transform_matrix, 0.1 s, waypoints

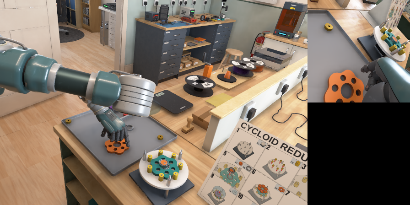R 401 -211 45, 1 0 -100, 35 -94 0, 72, tips 15 -13 123, 15 106 124, 6 44 74, -10 40 66, -22 39 59. Base. Camera -46 -775 659, 65 56 -51, 70 -70 12
matrix: 0.936 0.353 0.005 0.401 0.353 -0.936 -0.003 -0.211 0.004 0.005 -1.000 0.045; gripper: 0.072; thumb: 0.015 -0.013 0.123; index: 0.015 0.106 0.124; middle: 0.006 0.044 0.074; ring: -0.010 0.040 0.066; little: -0.022 0.039 0.059
base: 0.000 0.000 0.000

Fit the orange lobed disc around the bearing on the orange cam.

matrix: 0.934 0.357 0.006 0.401 0.357 -0.934 -0.003 -0.212 0.004 0.005 -1.000 0.037; thumb: 0.016 -0.012 0.123; index: 0.015 0.107 0.123; little: -0.021 0.040 0.059
base: 0.000 -0.001 -0.001
